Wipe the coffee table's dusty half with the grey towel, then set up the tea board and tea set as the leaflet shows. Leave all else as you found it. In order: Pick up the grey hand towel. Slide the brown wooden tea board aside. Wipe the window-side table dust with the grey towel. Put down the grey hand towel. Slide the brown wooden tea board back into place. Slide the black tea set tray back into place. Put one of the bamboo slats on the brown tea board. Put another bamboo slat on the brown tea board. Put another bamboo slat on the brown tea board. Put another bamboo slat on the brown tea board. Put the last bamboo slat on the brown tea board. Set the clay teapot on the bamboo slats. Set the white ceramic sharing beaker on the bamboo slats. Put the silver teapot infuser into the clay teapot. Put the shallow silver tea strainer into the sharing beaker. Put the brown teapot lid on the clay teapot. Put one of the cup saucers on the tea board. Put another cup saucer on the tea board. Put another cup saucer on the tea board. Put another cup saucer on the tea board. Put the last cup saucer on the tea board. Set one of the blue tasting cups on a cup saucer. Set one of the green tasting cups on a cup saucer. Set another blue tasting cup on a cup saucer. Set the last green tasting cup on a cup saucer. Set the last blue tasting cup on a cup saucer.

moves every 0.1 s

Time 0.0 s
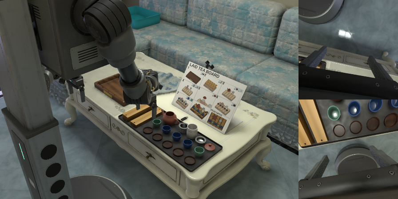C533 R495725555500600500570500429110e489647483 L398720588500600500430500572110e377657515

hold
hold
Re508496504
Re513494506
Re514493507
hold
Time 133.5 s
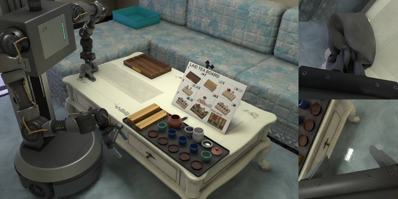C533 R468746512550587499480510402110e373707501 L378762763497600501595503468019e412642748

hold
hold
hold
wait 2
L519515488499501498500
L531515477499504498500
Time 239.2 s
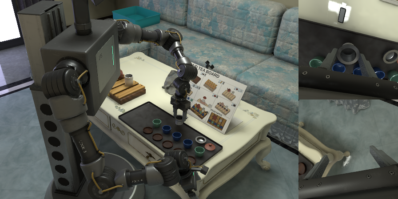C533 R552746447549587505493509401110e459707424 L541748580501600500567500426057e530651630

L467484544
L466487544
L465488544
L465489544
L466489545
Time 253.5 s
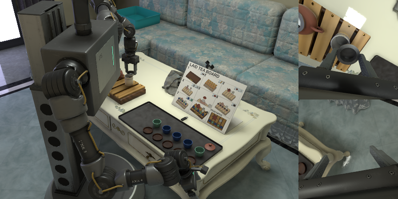C533 R552746447549587505493509401110e459707424 L467729680500600500585500447058e429611672

L483509522501502500500
L492508511
hold
hold
hold
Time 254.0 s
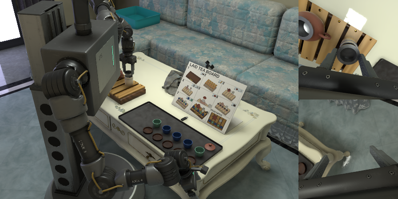C533 R552746447549587505493509401110e459707424 L464732684500600501584500446058e428612672

hold
hold
L500500499
Le499502500
hold
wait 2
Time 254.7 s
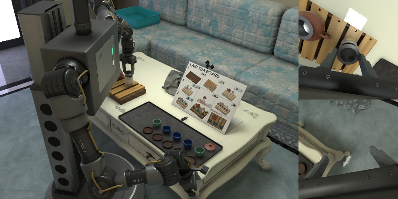C533 R552746447549587505493509401110e459707424 L464732684500600501584500446058e428612672

hold
L500505499
L500511499
L500514500
L500513501
L501509500
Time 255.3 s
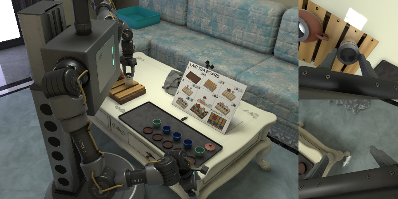C533 R552746447549587505493509401110e459707424 L464737684500600500584500446058e430615673

hold
L498502500500500501500
L498502501
hold
hold
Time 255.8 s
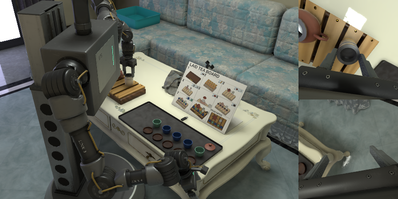C533 R552746447549587505493509401110e459707424 L464737684501600500584499446058e430616673

hold
L499501500
L499500500500500501510
L499499500500500501509
hold
L500498500
L500497500
